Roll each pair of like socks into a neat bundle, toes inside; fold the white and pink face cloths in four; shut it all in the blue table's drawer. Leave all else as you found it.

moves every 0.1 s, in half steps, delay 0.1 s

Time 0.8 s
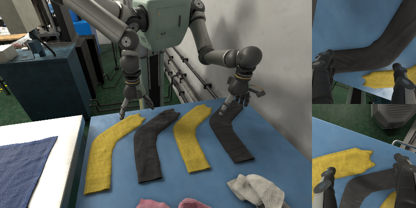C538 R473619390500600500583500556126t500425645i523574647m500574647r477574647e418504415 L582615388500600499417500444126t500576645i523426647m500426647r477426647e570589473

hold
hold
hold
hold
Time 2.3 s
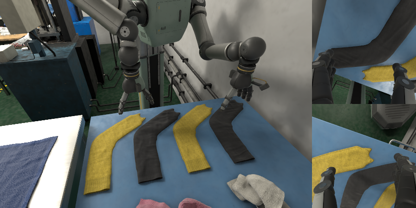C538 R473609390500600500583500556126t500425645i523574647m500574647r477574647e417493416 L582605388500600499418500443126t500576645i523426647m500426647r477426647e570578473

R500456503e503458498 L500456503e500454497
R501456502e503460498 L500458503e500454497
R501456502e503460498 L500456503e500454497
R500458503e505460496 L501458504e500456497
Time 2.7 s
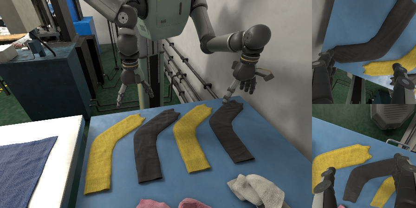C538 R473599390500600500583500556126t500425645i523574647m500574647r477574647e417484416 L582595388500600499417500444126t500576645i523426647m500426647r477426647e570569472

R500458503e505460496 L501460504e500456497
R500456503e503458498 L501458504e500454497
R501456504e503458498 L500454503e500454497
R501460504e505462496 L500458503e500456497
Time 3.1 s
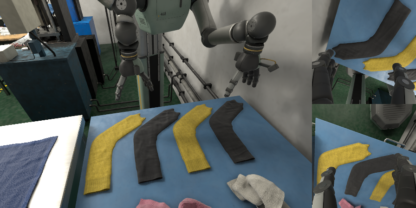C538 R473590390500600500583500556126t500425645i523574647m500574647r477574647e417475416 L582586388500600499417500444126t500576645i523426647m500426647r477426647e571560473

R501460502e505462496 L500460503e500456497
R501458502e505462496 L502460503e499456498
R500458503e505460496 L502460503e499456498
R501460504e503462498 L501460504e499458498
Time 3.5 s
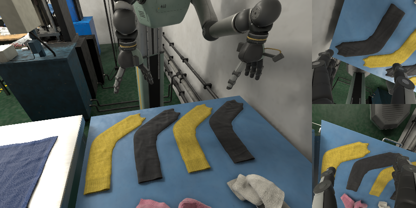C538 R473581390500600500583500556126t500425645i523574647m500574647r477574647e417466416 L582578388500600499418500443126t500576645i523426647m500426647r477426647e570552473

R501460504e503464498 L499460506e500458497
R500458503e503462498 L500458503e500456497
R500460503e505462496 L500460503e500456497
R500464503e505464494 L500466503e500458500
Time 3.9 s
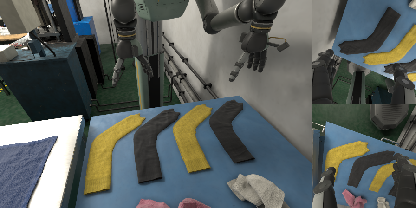C538 R473573390500600500583500556126t500425645i523574647m500574647r477574647e417458416 L582569388500600499417500444126t500576645i523426647m500426647r477426647e570543472

R500476503e508470491 L501476504e500464500
R501488504 L501488504e500480500
hold
hold
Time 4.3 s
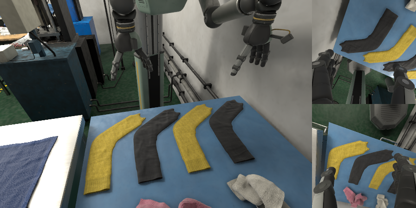C538 R473569390500600500583500556126t500425645i523574647m500574647r477574647e418454415 L582566388500600499417500444126t500576645i523426647m500426647r477426647e570539473

hold
R500496503
L501496504
B504497495
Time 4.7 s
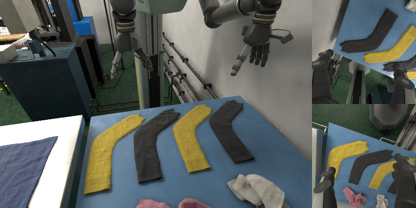C538 R473569390500600500583500556126t500425645i523574647m500574647r477574647e418454415 L582565388500600499417500444126t500576645i523426647m500426647r477426647e570539473

B512490484
B522480470
B530471458
B537463448
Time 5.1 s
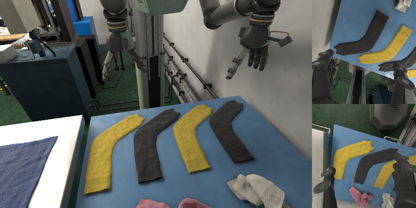C538 R461568382499600499587501549126t500425645i523574647m500574647r477574647e408454411 L570565372500600499413499450126t500576645i523426647m500426647r477426647e564539456

B542459441
B545457438
B544457438
B540460443
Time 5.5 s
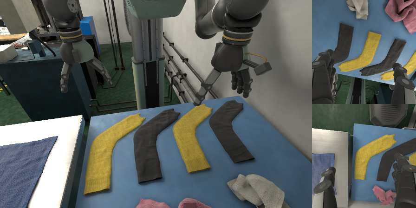C538 R428570365500600500595500532126t500425645i523574647m500574647r477574647e382454404 L533566335500600499406500467126t500576645i523426647m500426647r477426647e544539420

B534467451
B527474461
B518483474
B508493489
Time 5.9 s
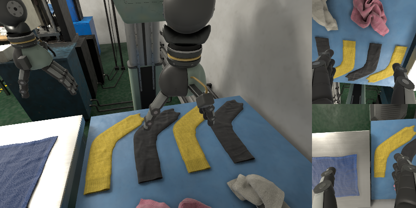C538 R406570358500600500598500521126t500425645i523574647m500574647r477574647e365453403 L506566315500600499402500479126t500576645i523426647m500426647r477426647e528540400

hold
hold
hold
hold
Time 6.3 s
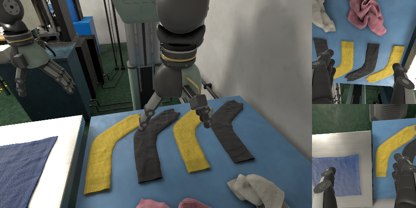C538 R407568359499600499598501521126t500425645i523574647m500574647r477574647e365453403 L508565317500600499402499479126t500576645i523426647m500426647r477426647e528540399

hold
hold
hold
hold
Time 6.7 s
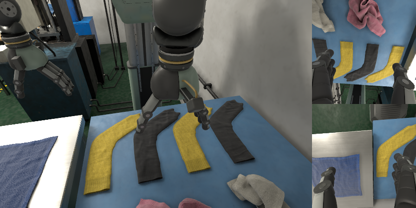C538 R406570358500600500598500520126t500425645i523574647m500574647r477574647e365454403 L506565315500600499402500479126t500576645i523426647m500426647r477426647e528539399

hold
E501500
E513503
E538510
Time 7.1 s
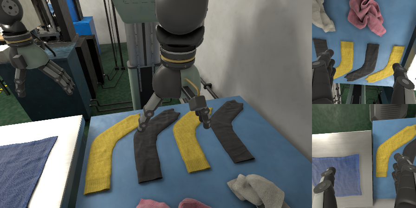C538 R406569358500600500598500520126t500425645i523574647m500574647r477574647e365454403 L507565316500600499402500479126t500576645i523426647m500426647r477426647e528539399

E570519
E602528
E628536
E644540
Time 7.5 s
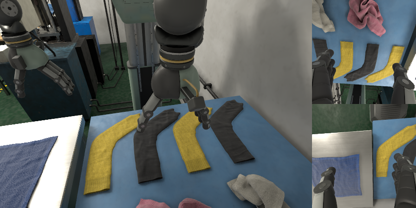C538 R406569358500600500598500520126t500425645i523574647m500574647r477574647e365454403 L507565316500600499402500479126t500576645i523426647m500426647r477426647e528539399

E650542
E644540
E629536
E603529
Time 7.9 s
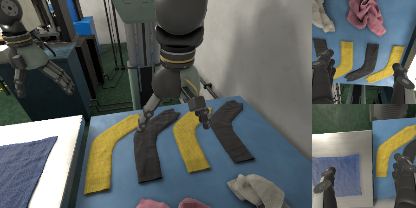C538 R406569358500600500598500520126t500425645i523574647m500574647r477574647e365454403 L507565316500600499402500479126t500576645i523426647m500426647r477426647e528539399

E570519
hold
hold
hold
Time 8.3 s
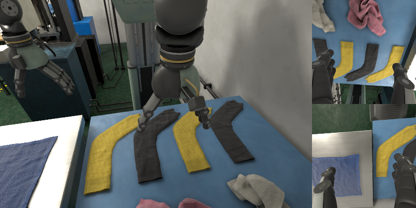C538 R406569358500600500598500520126t500425645i523574647m500574647r477574647e365454403 L507565316500600499402500479126t500576645i523426647m500426647r477426647e528539399

hold
hold
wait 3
L501502504500504500500
L503506507498510500500
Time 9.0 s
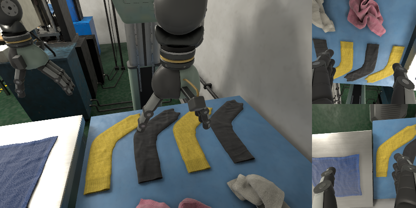C538 R406569358500600500598500520126t500425645i523574647m500574647r477574647e365454403 L507566316500600499402500480126t500576645i523426647m500426647r477426647e528539399

L502512511497518497500
L501518515497526497500
L500524518497532497500
L499530522495540495500e512528519
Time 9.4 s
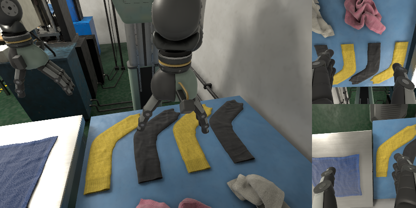C538 R406569358500600500598500520126t500425645i523574647m500574647r477574647e365454403 L506570318502600497400501498126t500576645i523426647m500426647r477426647e528544402

L496536528495548493500e517534524
L493540535495554493500e512538529
L487542540495560493500e509542537
L482544547495566493500e510544541
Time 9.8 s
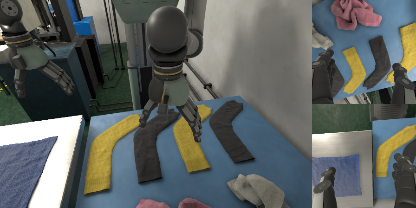C538 R406569358500600500598500520126t500425645i523574647m500574647r477574647e365454403 L504578324505600491407508537126t500576645i523426647m500426647r477426647e531553409

L476546556496570491500e511546545
L471546561498574491500e510544549
L465546568498576491500e509542553
L461544576499578494500e508542557
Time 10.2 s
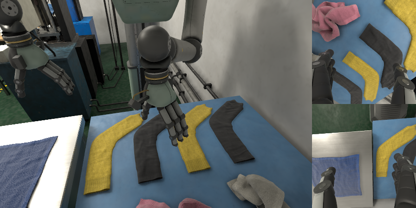C538 R406569358500600500598500520126t500425645i523574647m500574647r477574647e365454403 L498589337506599486441515579126t500576645i523426647m500426647r477426647e534563420

L455544585499582494500e507540561
L455540588499580496500e507536561
L452534592499578496500e507532561
L453530594500576498500e506528560
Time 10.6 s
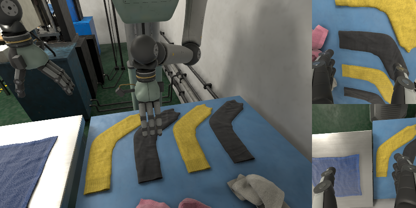C538 R406569358500600500598500520126t500425645i523574647m500574647r477574647e365454403 L487598355500598483497517598126t500576645i523426647m500426647r477426647e537572434

L456524591500572500500e504524558
L457518589498566500500e504520556
L462514584498558500500e503516552
L465510578500554502500e500514547
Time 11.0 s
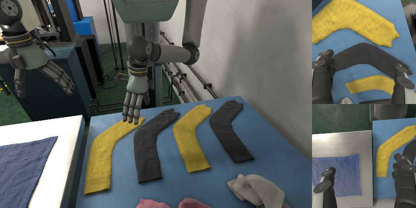C538 R406569358500600500598500520126t500425645i523574647m500574647r477574647e365454403 L478602374493598483545518587126t500576645i523426647m500426647r477426647e539576447

L471506569499546504500e500510541
L475502558499536504500e501508533
L482500545500528502500e499504524
L489500530500520502500e499504516
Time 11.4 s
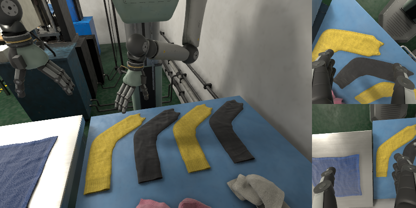C538 R406569358500600500598500520126t500425645i523574647m500574647r477574647e365454402 L472603387486598485568520571126t500576645i523426647m500426647r477426647e540578454

L494500517500510502500e498502510
Le497500503
R502498502
hold
hold
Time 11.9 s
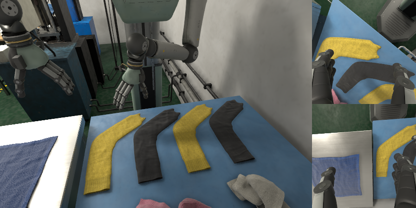C538 R406569358500600500598500520126t500425645i523574647m500574647r477574647e365454402 L471603389485598486571521568126t500576645i523426647m500426647r477426647e540579456

hold
hold
L503496503
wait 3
R502498502
R500498500498500500500
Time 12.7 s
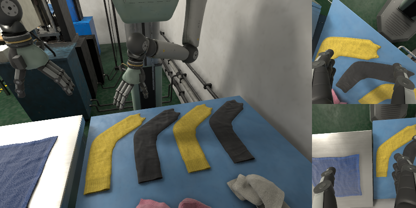C538 R406569358500600500598500520126t500425645i523574647m500574647r477574647e365454402 L471603389485598486571521568126t500576645i523426647m500426647r477426647e540579456

R501500496496500499500
R500500490493500496500
R499502485491502496500
R498502481489502496500e479526512
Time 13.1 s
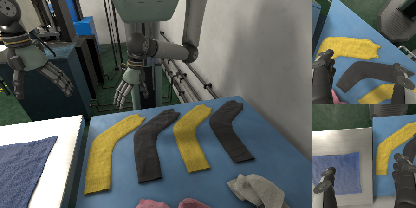C538 R406570356502600495598499520126t500425645i523574647m500574647r477574647e363455404 L471603389485598486571521568126t500576645i523426647m500426647r477426647e540579456

R497502475485502495500e474532517
R494502470483502494500e471534520
R493504468481502494500e471538522
R493504466479502493500e470546524
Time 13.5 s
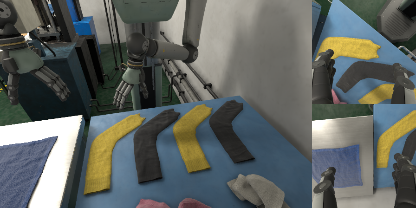C538 R404571349506598483598497519126t500425645i523574647m500574647r477574647e357463408 L471603389485598486571521568126t500576645i523426647m500426647r477426647e540579455

R492504461479504493500e471554522
R492506460477506495500e471560522
R490506459475506495500e471560529
R488506459475506495500e473570531
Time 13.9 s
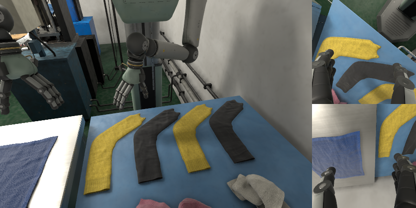C538 R402573339510594467599496516126t500425645i523574647m500574647r477574647e350475414 L471603389485598486571521568126t500576645i523426647m500426647r477426647e540579456

R490508459474508497500e478576526
R490510459474510497500e480586524
R492512460476512497500e486588528
R494514460476514499500e491598525
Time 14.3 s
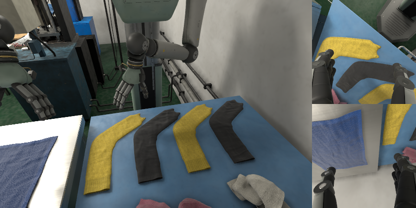C538 R400575329510586450599495510126t500425645i523574647m500574647r477574647e346492420 L471603389485598486571521568126t500576645i523426647m500426647r477426647e540578456

R495518464477514501500e499602522
R502516464478514499500e510602519
R506522471482516500500e517604516
R512524472483516503500e526608512
